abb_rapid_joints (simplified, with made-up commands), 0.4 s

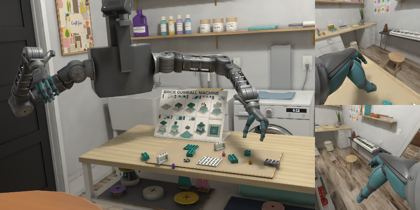R joints -12 60 52 135 83 -94 48, 380 -382 393, 11 41 -91, 97 -26 0, 96, tips 15 -12 123, 21 106 124, 4 106 125, -13 107 122. L joints 71 76 -90 89 82 -23 45, 615 437 140, 20 -45 -87, -94 -33 -5, 52, tips 15 -1 124, 15 -92 125, 6 -43 75, -10 -40 66. Torso joints 437. Base. Camera 1935 -416 645, -93 29 -21, 31 95 -7
T_ROB_R: MoveAbsJ [-12.2,60.3,51.6,135.4,82.7,-93.6,48.3], v10, fine, tool0;
T_ROB_R: g_MoveTo 96.0;
T_ROB_R: Set_thumb [15.0,-12.1,123.1];
T_ROB_R: Set_index [21.1,105.7,124.2];
T_ROB_R: Set_middle [4.0,106.3,125.3];
T_ROB_R: Set_ring [-12.5,106.7,121.6];
T_ROB_L: MoveAbsJ [70.5,75.6,-90.1,89.0,82.1,-22.6,45.2], v10, fine, tool0;
T_ROB_L: g_MoveTo 51.8;
T_ROB_L: Set_thumb [15.3,-1.0,123.9];
T_ROB_L: Set_index [15.2,-92.1,124.9];
T_ROB_L: Set_middle [6.2,-43.4,74.7];
T_ROB_L: Set_ring [-10.1,-40.0,66.4];
Set_torso [436.8];
Set_base [0.0,0.0,0.0];

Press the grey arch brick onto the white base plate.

T_ROB_L: MoveAbsJ [66.9,68.8,-90.0,72.6,82.9,-22.2,46.5], v300, fine, tool0;
T_ROB_L: g_MoveTo 51.6;
T_ROB_L: Set_thumb [15.2,-1.0,123.9];
T_ROB_L: Set_index [15.3,-92.2,124.9];
T_ROB_L: Set_middle [6.2,-43.4,74.8];
T_ROB_L: Set_ring [-10.1,-40.0,66.6];
Set_base [-0.2,0.1,0.0];
